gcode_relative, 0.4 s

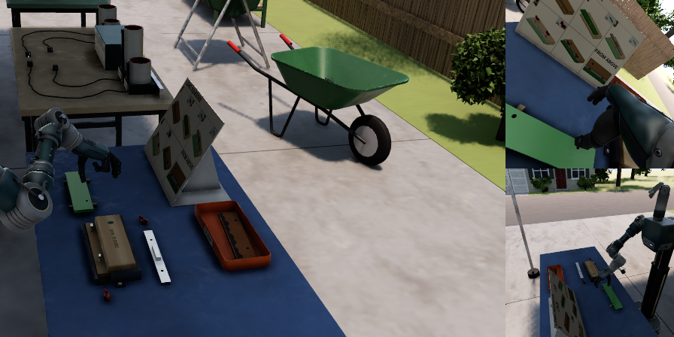R 501 101 88, 12 3 -99, 99 -1 12, 76, tips 15 1 125, 24 92 125, 6 93 125, -10 41 66, -21 39 59. Base. Camera 266 -1697 999, 34 84 -43, 94 -33 8

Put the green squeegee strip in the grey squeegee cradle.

G91 G1 X-43.8 Y39.8 Z-15.0 A-1.6 B4.0 C-0.1 S75.9
